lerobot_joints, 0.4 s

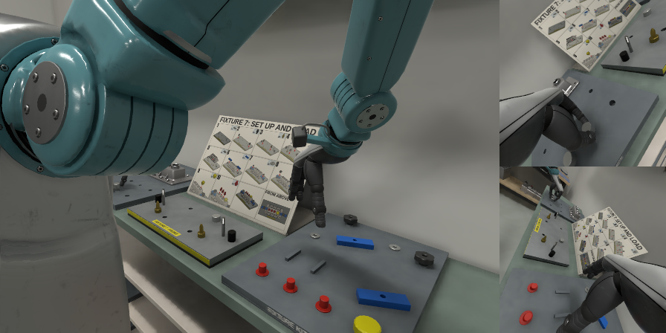R joints -5 143 -15 129 17 14 91, 400 -301 155, 0 0 -100, 73 68 0, 96, tips 15 -12 123, 21 106 124, 4 106 125. L joints 57 79 -62 107 80 -44 0, 485 375 44, 0 0 -100, -90 45 0, 8, tips 15 -30 124, 15 -61 125, 6 -44 70. Torso joints 293. Base. Camera -76 -456 355, 84 49 -25, 51 -86 4
{"right_j1.pos": -4.9, "right_j2.pos": 142.6, "right_j3.pos": -14.8, "right_j4.pos": 129.1, "right_j5.pos": 17.3, "right_j6.pos": 13.9, "right_j7.pos": 91.2, "right_grip.pos": 100, "right_thumb_x.pos": 15.0, "right_thumb_y.pos": -11.9, "right_thumb_z.pos": 123.1, "right_index_x.pos": 21.2, "right_index_y.pos": 105.6, "right_index_z.pos": 124.2, "right_middle_x.pos": 4.0, "right_middle_y.pos": 106.2, "right_middle_z.pos": 125.3, "left_j1.pos": 57.1, "left_j2.pos": 79.3, "left_j3.pos": -61.5, "left_j4.pos": 106.6, "left_j5.pos": 80.1, "left_j6.pos": -43.6, "left_j7.pos": -0.2, "left_grip.pos": 8, "left_thumb_x.pos": 15.1, "left_thumb_y.pos": -29.8, "left_thumb_z.pos": 124.3, "left_index_x.pos": 15.4, "left_index_y.pos": -61.0, "left_index_z.pos": 125.5, "left_middle_x.pos": 6.3, "left_middle_y.pos": -44.1, "left_middle_z.pos": 70.0, "t1.pos": 292.9, "forward.pos": 0.0, "left.pos": 0.0, "turn_left.pos": 0.0}

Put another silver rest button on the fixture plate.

{"right_j1.pos": -4.9, "right_j2.pos": 142.6, "right_j3.pos": -14.8, "right_j4.pos": 129.1, "right_j5.pos": 17.3, "right_j6.pos": 13.9, "right_j7.pos": 91.2, "right_grip.pos": 100, "right_thumb_x.pos": 15.0, "right_thumb_y.pos": -11.9, "right_thumb_z.pos": 123.1, "right_index_x.pos": 21.2, "right_index_y.pos": 105.6, "right_index_z.pos": 124.3, "right_middle_x.pos": 4.0, "right_middle_y.pos": 106.1, "right_middle_z.pos": 125.3, "left_j1.pos": 60.6, "left_j2.pos": 77.5, "left_j3.pos": -58.9, "left_j4.pos": 117.8, "left_j5.pos": 72.0, "left_j6.pos": -52.4, "left_j7.pos": 14.9, "left_grip.pos": 0, "left_thumb_x.pos": 16.1, "left_thumb_y.pos": -42.4, "left_thumb_z.pos": 120.6, "left_index_x.pos": 17.4, "left_index_y.pos": -47.5, "left_index_z.pos": 120.8, "left_middle_x.pos": 6.3, "left_middle_y.pos": -44.2, "left_middle_z.pos": 65.2, "t1.pos": 292.9, "forward.pos": 0.0, "left.pos": 0.1, "turn_left.pos": 0.0}
